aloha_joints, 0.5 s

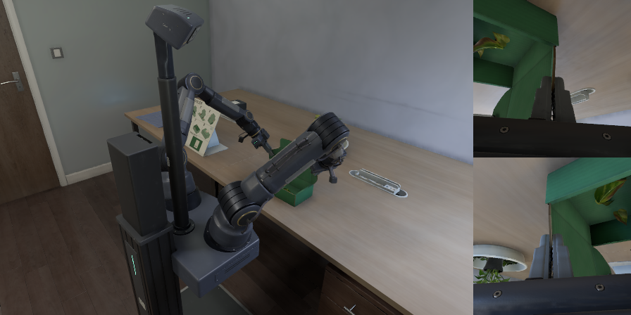R joints 15 41 17 91 7 29 -77, 596 -134 152, 36 51 -78, -87 48 -9, 2. L joints 12 41 13 91 12 28 -80, 596 130 152, 37 -52 -77, 87 48 9, 2. Torso joints 483. Base. Camera -468 -763 848, 60 65 -46, 73 -68 0
[0.218, 0.709, 0.231, 1.589, 0.209, 0.495, -1.401, 0.02, 0.264, 0.715, 0.292, 1.585, 0.116, 0.501, -1.336, 0.02, 0.483, 0.000, 0.000, 0.000]

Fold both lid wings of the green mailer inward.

[0.119, 0.634, 0.191, 1.902, 0.364, -0.059, -1.172, 0.00, 0.120, 0.632, 0.183, 1.900, 0.260, -0.051, -1.073, 0.00, 0.483, 0.000, 0.000, 0.000]
